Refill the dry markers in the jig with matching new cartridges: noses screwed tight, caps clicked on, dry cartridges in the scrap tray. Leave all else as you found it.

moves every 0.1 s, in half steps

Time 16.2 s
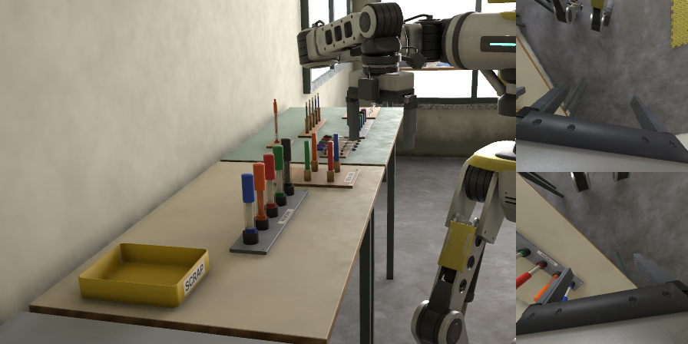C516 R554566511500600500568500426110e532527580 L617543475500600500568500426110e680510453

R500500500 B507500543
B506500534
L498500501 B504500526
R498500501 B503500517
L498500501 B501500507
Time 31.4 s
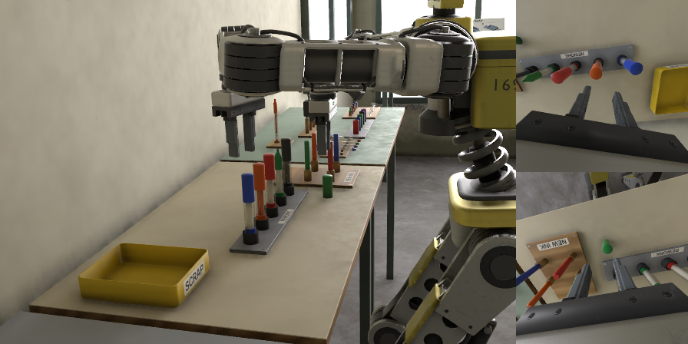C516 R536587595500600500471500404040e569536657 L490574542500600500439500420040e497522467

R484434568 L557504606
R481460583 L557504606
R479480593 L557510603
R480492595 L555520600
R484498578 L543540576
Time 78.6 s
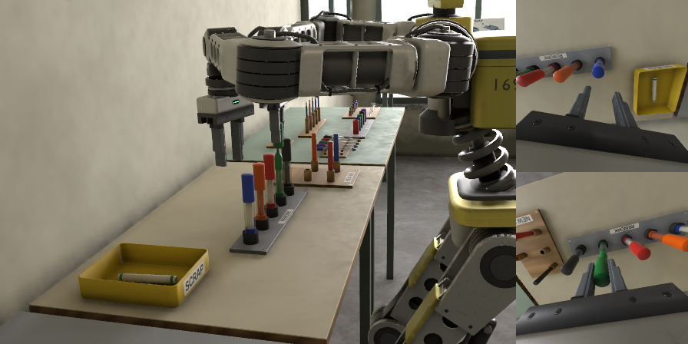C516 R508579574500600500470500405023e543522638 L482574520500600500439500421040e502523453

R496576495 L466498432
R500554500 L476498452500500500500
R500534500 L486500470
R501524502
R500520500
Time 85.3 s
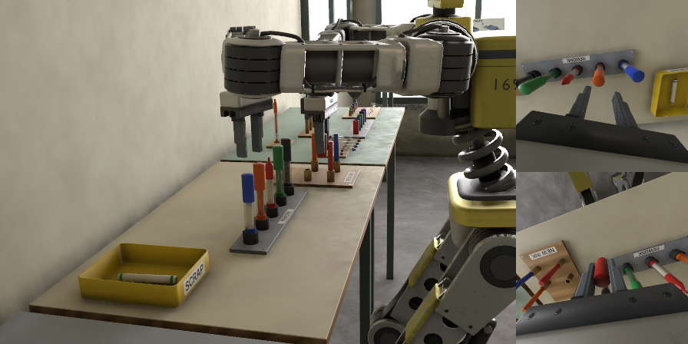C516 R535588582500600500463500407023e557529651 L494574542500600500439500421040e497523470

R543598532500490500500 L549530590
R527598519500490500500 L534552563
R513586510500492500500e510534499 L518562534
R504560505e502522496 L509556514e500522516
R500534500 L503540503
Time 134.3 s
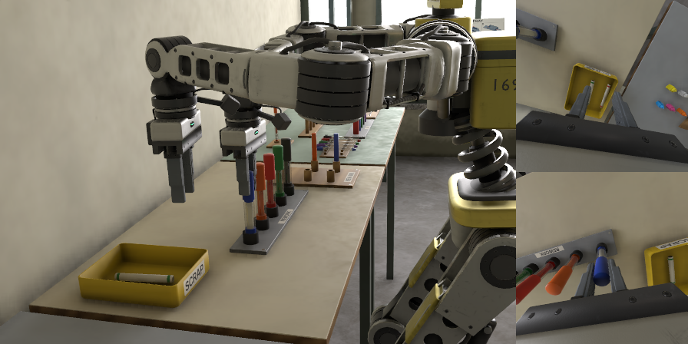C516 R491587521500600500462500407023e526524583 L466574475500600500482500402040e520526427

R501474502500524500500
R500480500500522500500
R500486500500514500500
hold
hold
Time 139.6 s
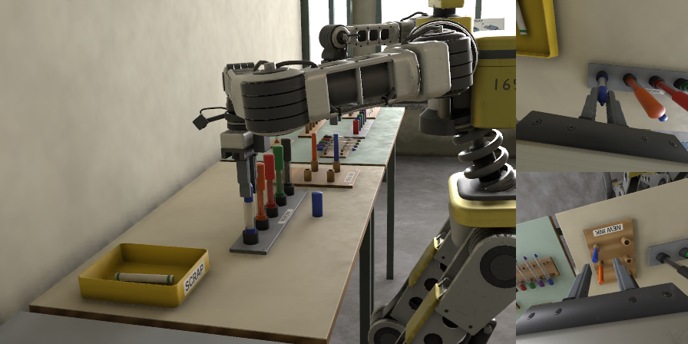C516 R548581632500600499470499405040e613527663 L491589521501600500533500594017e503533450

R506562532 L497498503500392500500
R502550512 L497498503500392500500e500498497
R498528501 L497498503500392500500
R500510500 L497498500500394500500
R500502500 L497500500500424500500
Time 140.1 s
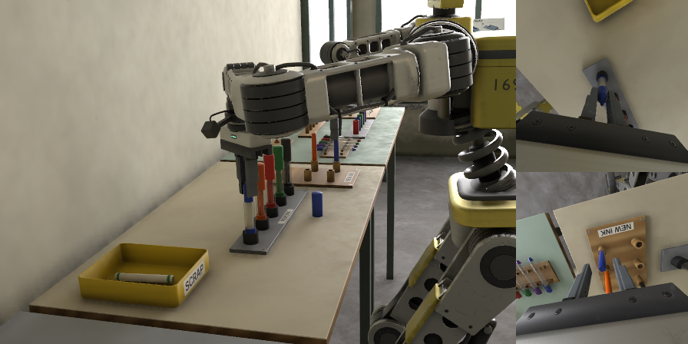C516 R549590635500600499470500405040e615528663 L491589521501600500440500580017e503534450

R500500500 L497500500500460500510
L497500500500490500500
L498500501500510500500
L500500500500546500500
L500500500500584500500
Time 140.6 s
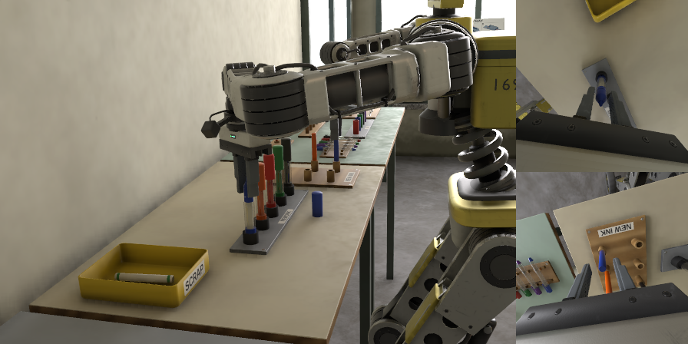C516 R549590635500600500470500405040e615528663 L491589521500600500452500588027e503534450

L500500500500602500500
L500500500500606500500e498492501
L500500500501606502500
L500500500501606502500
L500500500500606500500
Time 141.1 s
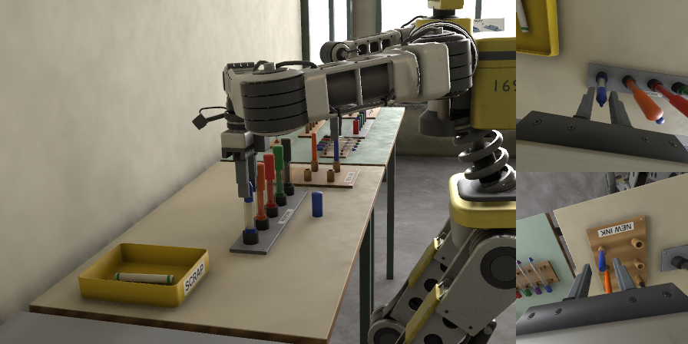C516 R549590635500600500470500405040e615529663 L491589521500600500547500588027e503533450

L500500500500606500500
L500500500500608500500e500492497
L502500499500608500500
L500500500500606500500
L500500500500606500500
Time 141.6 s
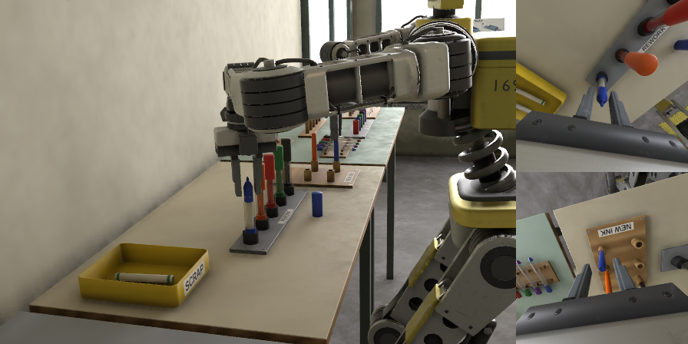C516 R549590635500600500470500405040e615529663 L491589521500600500600500507027e503532450

L500500500500606500500
L500500500500606500500
L500500500500606500500e500492497
L500500500500606500500
L500500500500606500500
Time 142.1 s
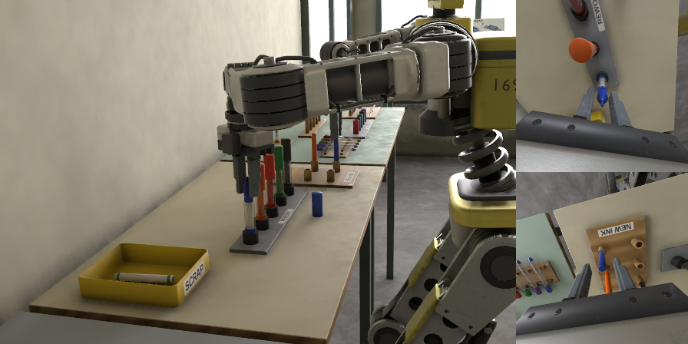C516 R549590635500600500470500405040e615529663 L491589521500600500559500419027e503531450

L500500500500606500500
L500500500500608500500
L500500500500608500500
L500500500500606500500
L500500500500604500500e500494500
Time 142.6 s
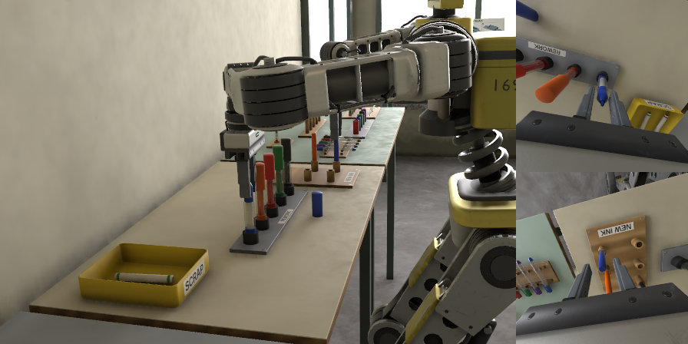C516 R549590635500600500470500405040e615529663 L491589521500600500464500407027e503532450

L500500500500576500500
L500500500500538500473
L500500500499510498500
L500498500499490498500
L500498500500450500500
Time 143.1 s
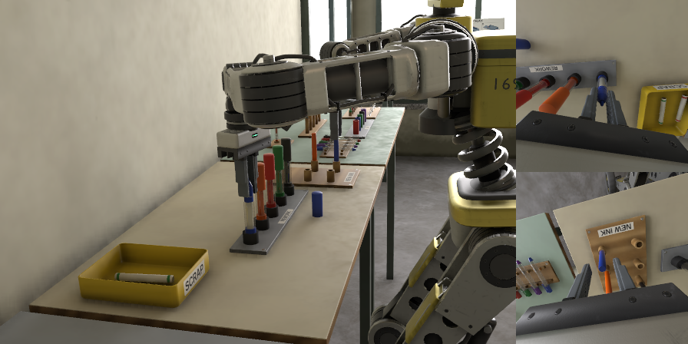C516 R549590635500600500470500405040e615528663 L491589521500600500447500415017e503531450

L500498500500408500500
L500498500500388500500
L500498500500384500500e500498500
L500498500500382500500
L501498502499382498500
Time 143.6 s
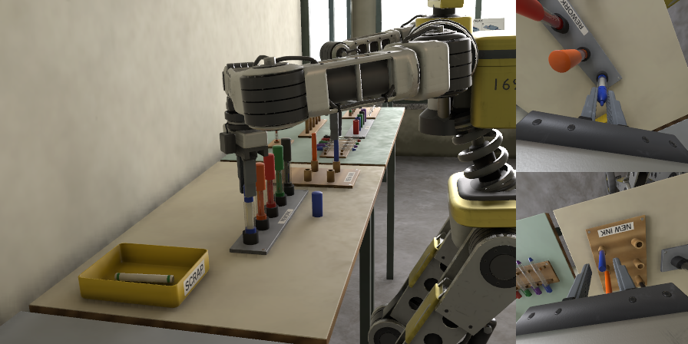C516 R549590635500600500470500405040e615528663 L491589521500600500548500412017e503532449

L501498502499384498500
L501498502500384500500e500500500
L501498502500382500500
L500498503500382500500
L500498503500382500500e498496501
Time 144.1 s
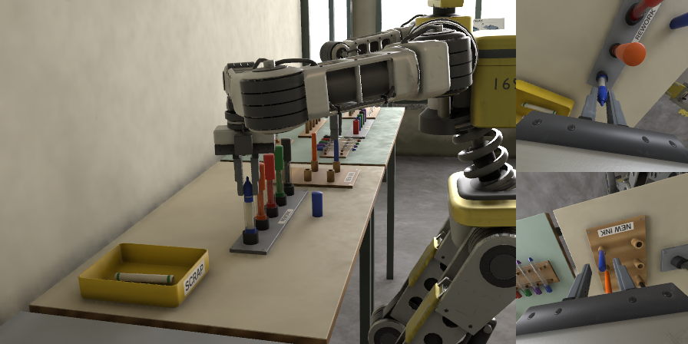C516 R549590635500600500470500405040e615528663 L491589521500600500600500493017e503532450

L500498503500382500500
L498498501500384500500
L498498501502384499500
L498498501500382500500
L498498501500382500500
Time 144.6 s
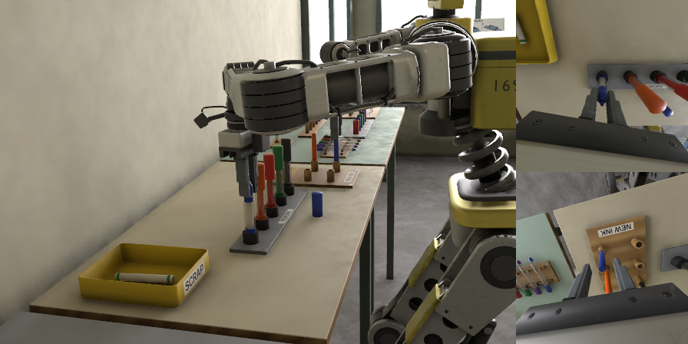C516 R549590635500600500470500405040e615529663 L491589521500600500542500591017e503533450

L498498501500382500500
L498498501500382500500e500500500
L498498501500382500500
L498500501501386502500
L497500500501418502500
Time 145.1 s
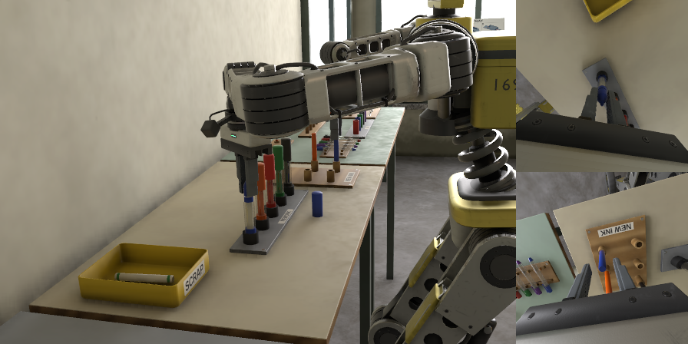C516 R549590635500600500470500405040e615528663 L491589521500600500441500580017e503534450

L497500500500458500500
L497500500500482500500
hold
hold
R500500500500500500460 L497500500500508500510
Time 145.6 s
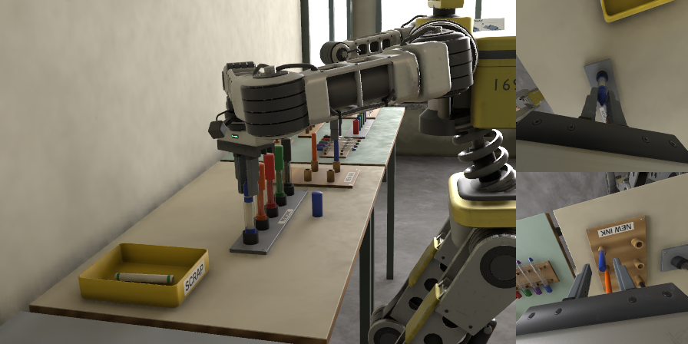C516 R549590635500600500470500405040e615528663 L491589521501600500431500573017e503535450

L497500500500522500500
L499500498501560502500e500492500
L502500499501598502500
L502500499500614500500
R500496500 L500500500500616500500
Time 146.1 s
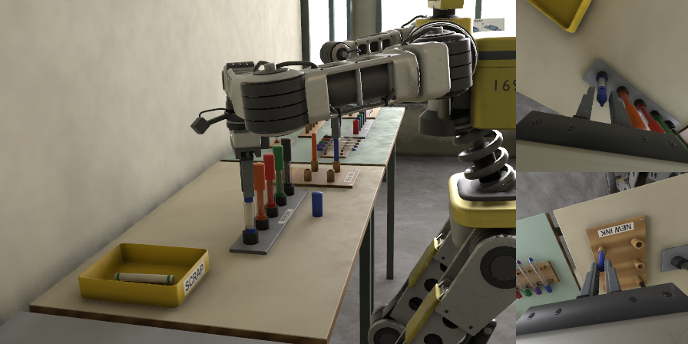C516 R549590635500600500470500405012e615529663 L491589521500600500499500600027e503533449

R500480500 L498500501500618500500
R499458498 L500500500500618500500e498492504
R497442497 L500500500500616500500
R496436493 L501500502501616502500
R487438475 L501502502502618499500
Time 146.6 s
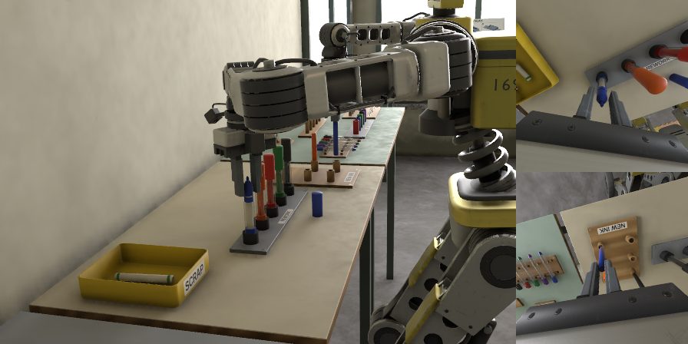C516 R548577634500600500470500405012e615527663 L491589521500600500589500545027e503533450

R477442457 L500500500500618500500
R469454440e431466505 L499500498500618500500
R466466432 L500500500500618500500e501492494
R464474429 L500500500502616499500
R463480427 L500500500500616500500
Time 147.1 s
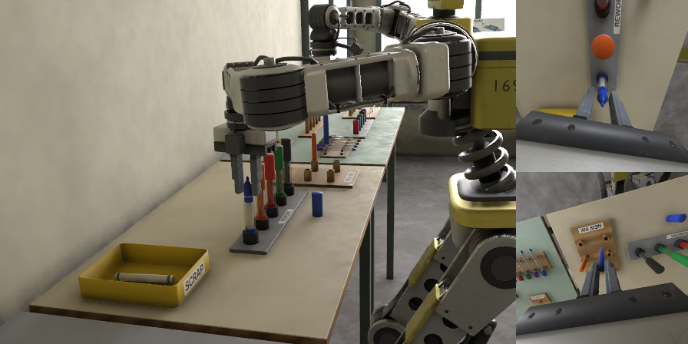C516 R539566616500600500470500405012e596519664 L491589521500600500580500441027e503532450

R461482425 L500500500500618500500
R461480425 L502500499500618500500
R461480425 L502500499500616500500e500494500
R461480425 L500500500500616500500
R463480427 L500500500500618500500
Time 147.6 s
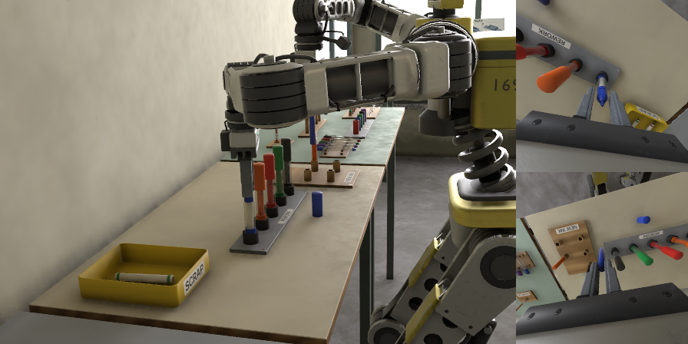C516 R529561596500600500470500405012e571509656 L491589521500600500483500401027e503531450

R464480426500500500500e428466451 L500500500500610500500
R463480427 L500500500500574500500
R463480427 L500500500500536500473
R464480429 L500500500500506500500
R466482432 L500498500500484500500
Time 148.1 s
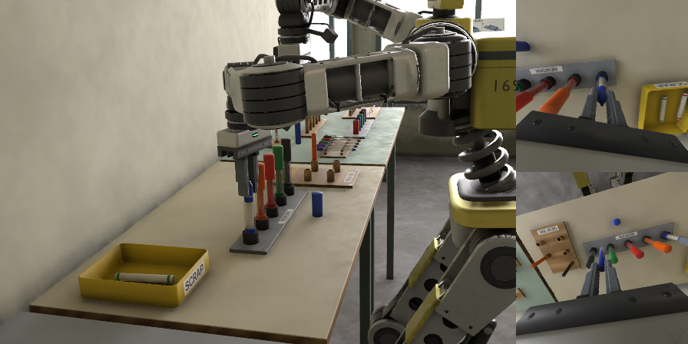C516 R519555576501600500470500405012e553502641 L491589521500600500443500418017e503531450

R474486446 L500498500500446500500
R481490464 L500498500500412500500e500498500
R490494482 L500498500500396500500
L500498500500394500500
L500498500500394500500e500500500
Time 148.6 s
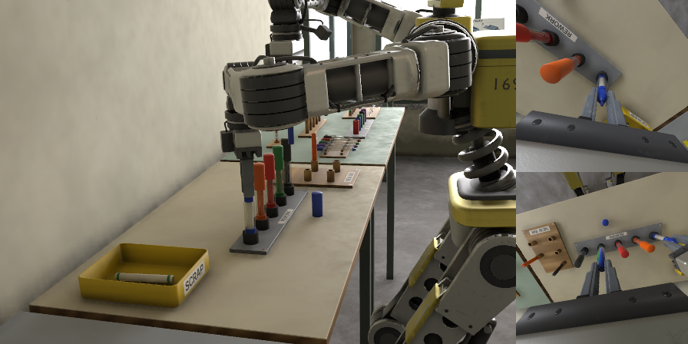C516 R515554569500600500470500405012e546500634 L491589521500600500524500403017e503532450

R500500500 L500498500500392500500
L500498500500392500500
L501498502500394500500
L500498503500394500500e498494501
L498498501500394500500
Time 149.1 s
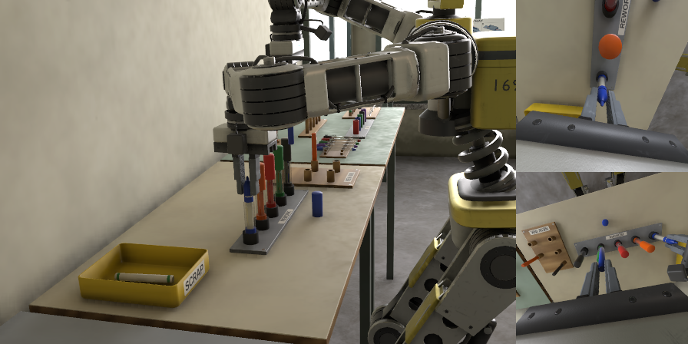C516 R515554569500600500470500405012e546500634 L491589521500600500595500468017e503531450

L498498501500394500500
L498498501500394500500
L498498501500392500500
L498498501500392500500
L498498501500394500500
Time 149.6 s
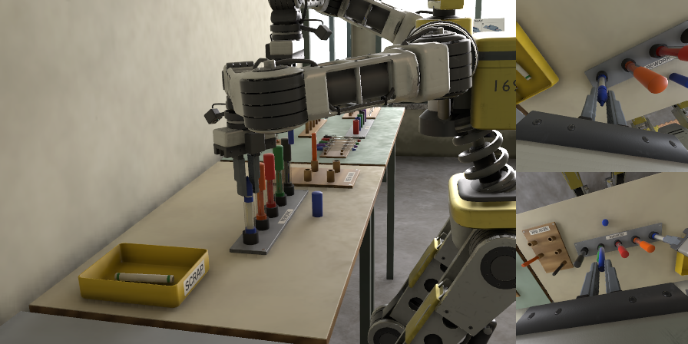C516 R515553569500600500470500405012e546500634 L491589521501600500578500563017e503533450

L498498501500394500500
L498498501500392500500e500498500
L498498501500392500500
L498498501500394500500
L498500501500394500500
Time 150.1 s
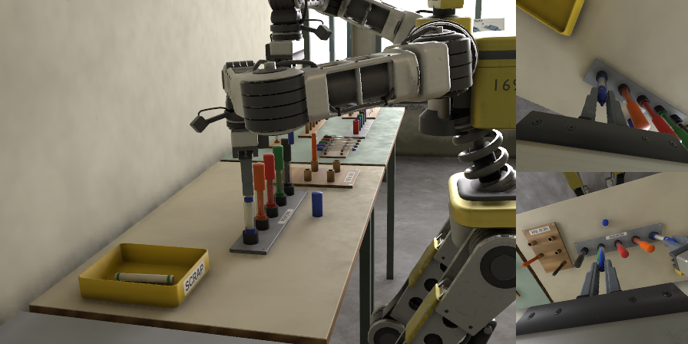C516 R515554569500600500470500405012e546500634 L491589521501600500488500599017e503533450

L498502501498394501500
L500500500498400501500
L500496500500432500500e500496500
L499492498500466500500
L499494498500488500500
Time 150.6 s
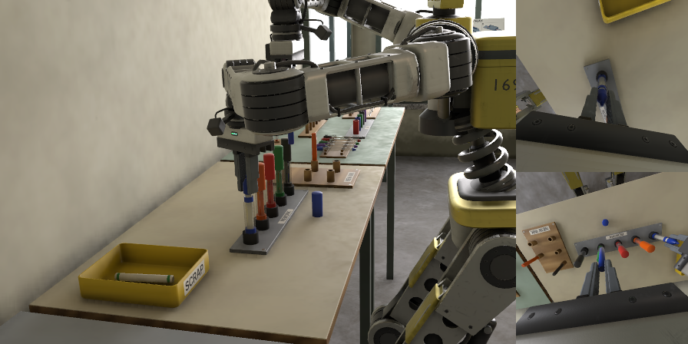C516 R515554569500600500470500405012e546500634 L491588521500600500431500573017e503533450

hold
L500500500500500500500
hold
L498494501
L493470501500508500500
L480448501500516500500
L452462501500520500500
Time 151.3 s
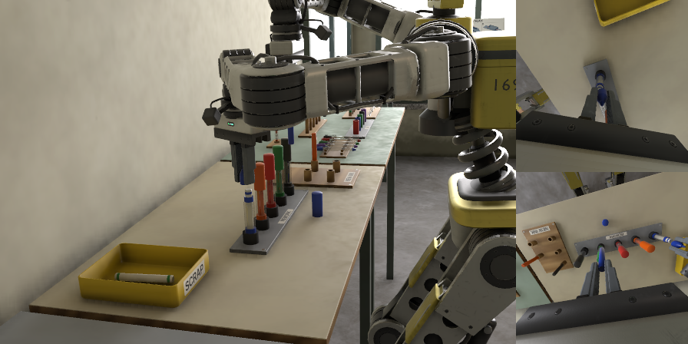C516 R515554569500600500470500405012e546500634 L489582521500600500436500576017e503531450

L421490506500524500500
L410528505500526500500
L414560504501528502500
L434590503501528502500
L453606503500528503500
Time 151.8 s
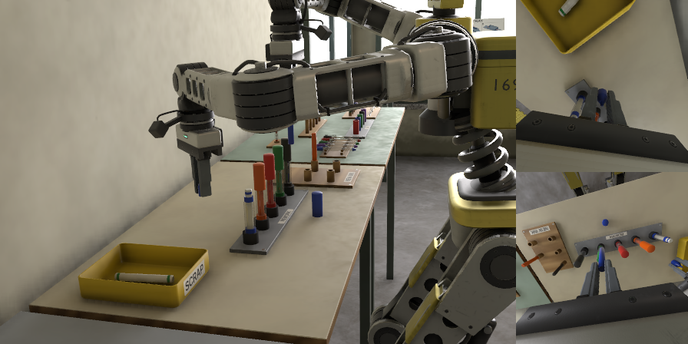C516 R515554569500600500470500405012e546500634 L469588522501600500454500589017e500535457

L473612502500528503500
L486606502501526502500
L496580501500518500500
L500548500500510500500e501514507
L502522499
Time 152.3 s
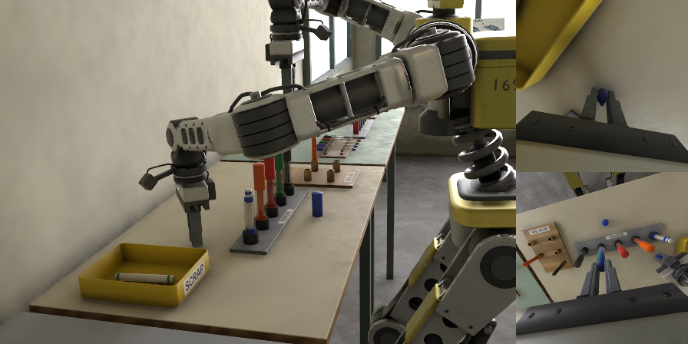C516 R515554569500600500470500405012e546500634 L464615522501600500474500597017e500544462

L500506500
hold
hold
L500502500500500500523
hold
hold
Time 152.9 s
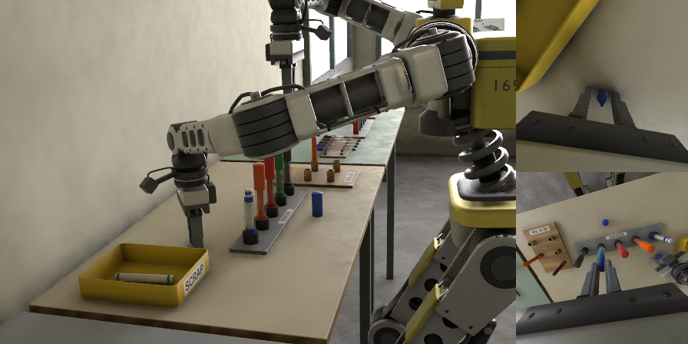C516 R515554569500600500470500405012e546500634 L464616522501600500475500597040e500544462

hold
L502482499500502500494
L503450500500506500500
L506418501501512502500
L514398498500516500500
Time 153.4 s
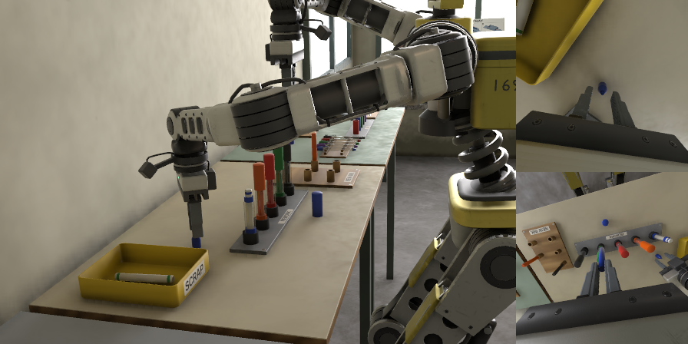C516 R515554569500600500470500405012e546500634 L464608522500600500478500598034e500540460

L527394498500516500500
L544404500500516500500
L563424497499514498500
L580450496499514498500
L584482495500514500500
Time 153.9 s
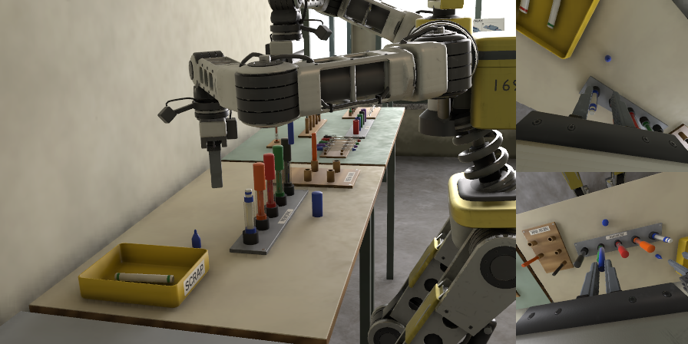C516 R515554569500600500470500405012e546500634 L476584522500600500492500600034e502531453

L579512494500512500500
L557532497500510497500
L526540499500506497500e503510495
L506532501499504498500
hold
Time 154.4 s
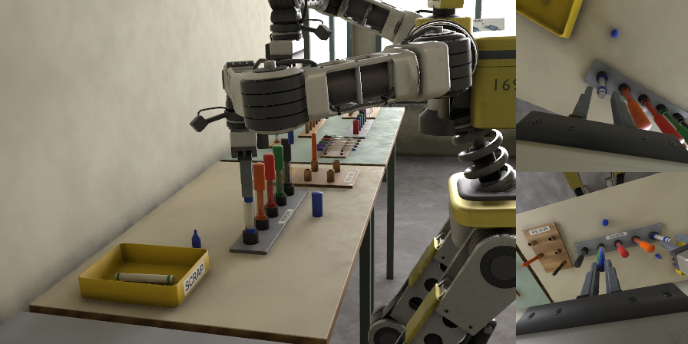C516 R515553569500600500470500405012e546500634 L491589521500600500502500600034e503533450

L500504500500500500500
hold
hold
L500500500500500500466
hold
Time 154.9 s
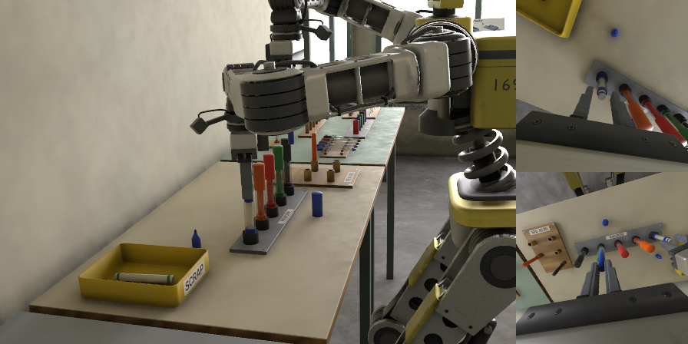C516 R515554569500600500470500405012e546500634 L491590521500600500502500600016e503533450

hold
hold
L500484500
L500458500500502500500
L498428501501504502500
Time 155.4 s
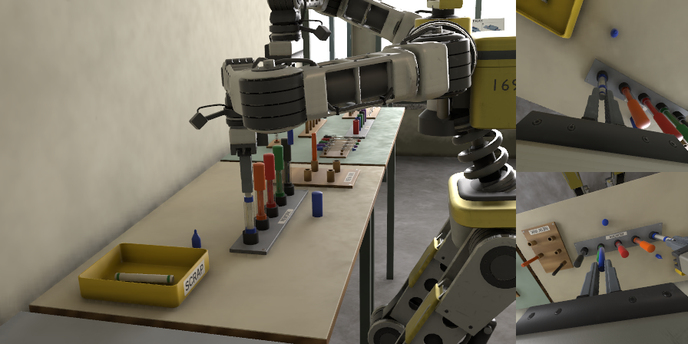C516 R515554569501600500470500405012e546500634 L491586520501600500503500600011e503532450

L500414503501504502500
L500398503500504500500
L498398501500506500500
L494412492501506504500
L481430477502504509500
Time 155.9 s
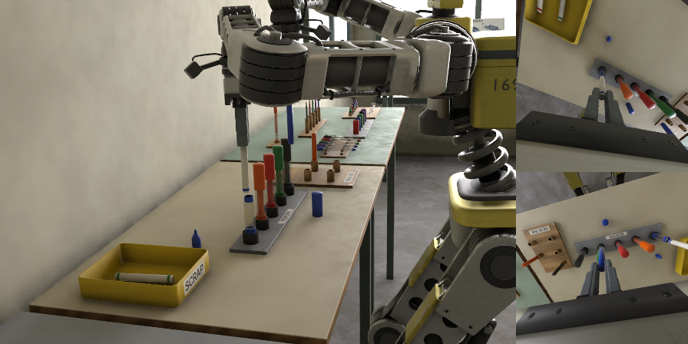C516 R515553569500600500470500405012e546500634 L489562520498600501508499600011e503523450

R494500484 L461464457503504519500
R477502457e474492459 L439506436504504530500
R463500427e459492432 L426532424506506542500
R453498406e453492409 L422548419508506550500
R448498397 L422554419509506555500
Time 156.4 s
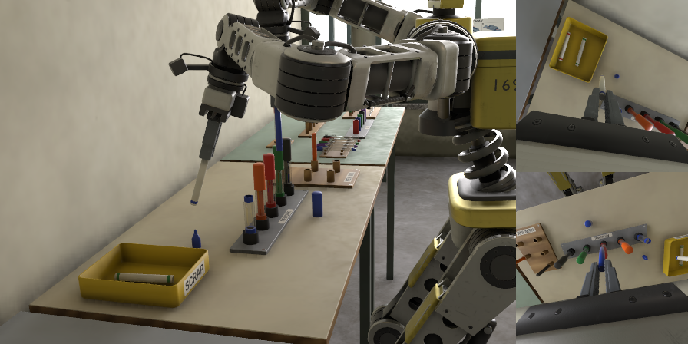C516 R506553552501600500470501405012e538499620 L471567501463593507513497599011e515526433

R447498396 L423554421509506555500
R447502396 L426556424507506552500
R447504396 L427556425504506549500
R454520408500500503500 L438550432504506539500
R464544429 L452540446502504524500
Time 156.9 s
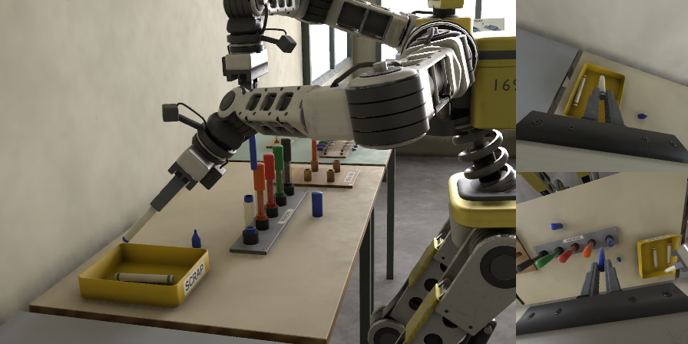C516 R493557525501600501470501405012e530502589 L453580481429569514520500598011e535531417

R474556456 L470526467500502513500
R486552480 L488514486501500504500
R496538495
R500528500
R500518500
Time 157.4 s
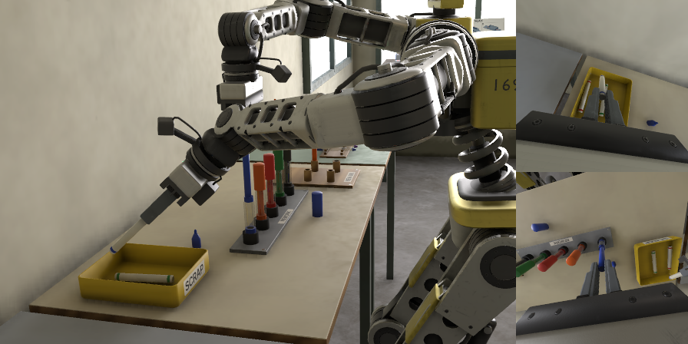C516 R491568521500600500470500405012e528510582 L450583478427566515520500598011e537532416

hold
hold
hold
R498522501 L500520500
R498542501 L500540500
R500558503 L500554500
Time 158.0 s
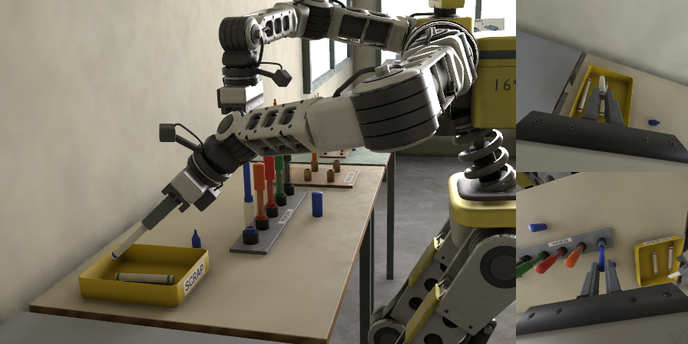C516 R491569520499600500470500405012e528511582 L450585478427566515520500598011e536533417

R500562503 L500554500500500500500
R501564502 L500544500
R500564500 L500530500
R498564501 L499518498e492504506
R500562503 Le494498505
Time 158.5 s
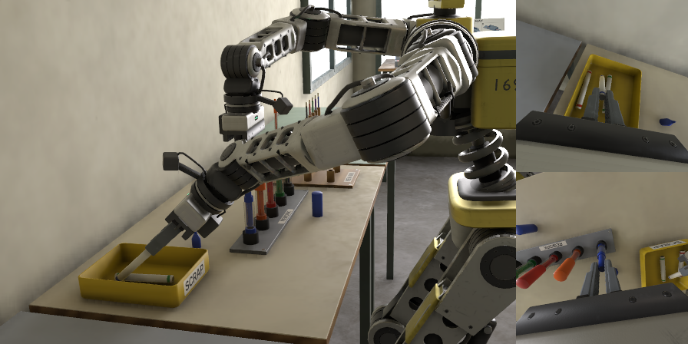C516 R491583520500600500470500405012e527517582 L451597478427566515520500598011e534535418

R500556503
R501550502
R500542500 L499502498500500500500
R498534501
R500516503 L498500501
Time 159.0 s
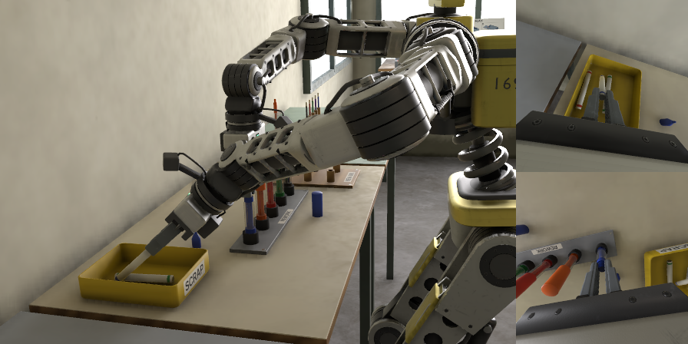C516 R491590521499600500470500405012e526521582 L451597478426566515520500598011e534535418

R500506503
R498502501
hold
hold
hold
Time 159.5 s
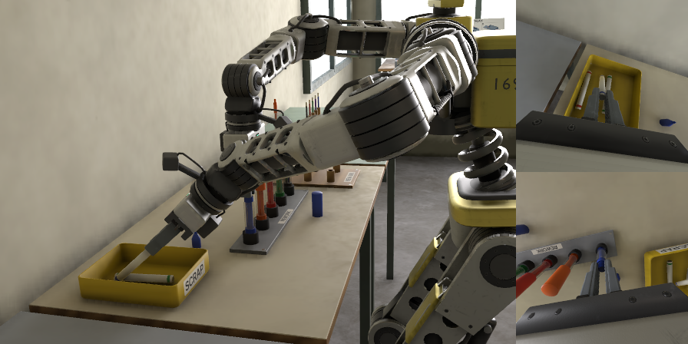C516 R491590521500600500470500405012e526521582 L450597478426566515520500598011e534535418

L503492500
hold
hold
hold
R498502501500500500522 L496510498500500500523
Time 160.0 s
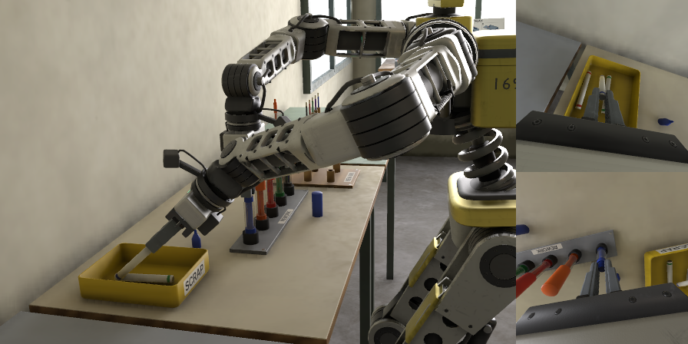C516 R491590521500600500470500405012e526521582 L451596478426566515520500598011e534534418

hold
L498504501
hold
R503498500500500500514 L500498500500500500506
R503476500 L498480501504496499500
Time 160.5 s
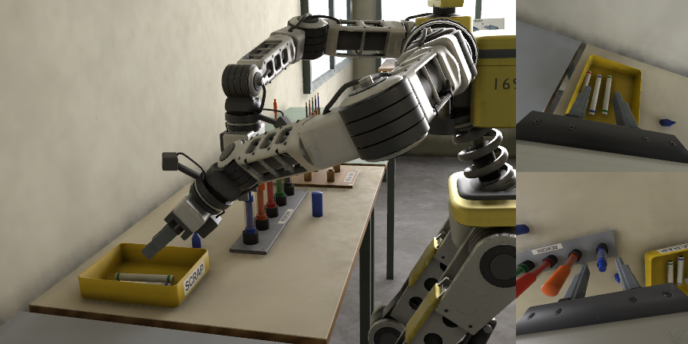C516 R491590521500600500470500405048e526521582 L450596478427566515520499598040e534535418

R501450502 L498456504510492497500
R512438511 L506454529510488487500
R525442526 L513470557508484472500
R540468545 L520498580507482458500
R554498559 L526524588503482448500
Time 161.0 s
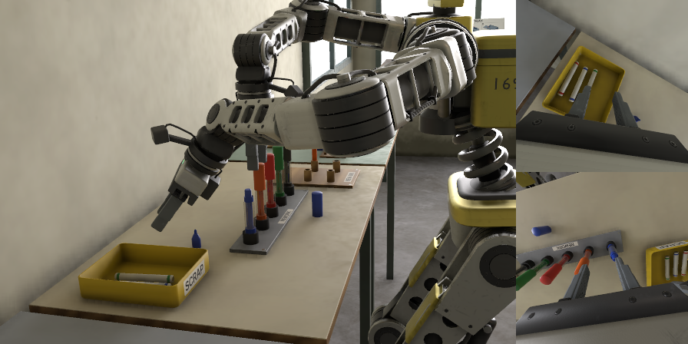C516 R498577528499600500470500405048e527512591 L453590492443581512504489599040e526535423

R565522566 L529534588499482443500e410510583
R569538570 L528534583498480442500e417504590
R570548572 L529534585497478443500
R569554570 L531536591494476445500
R568554569 L527528582495480457500
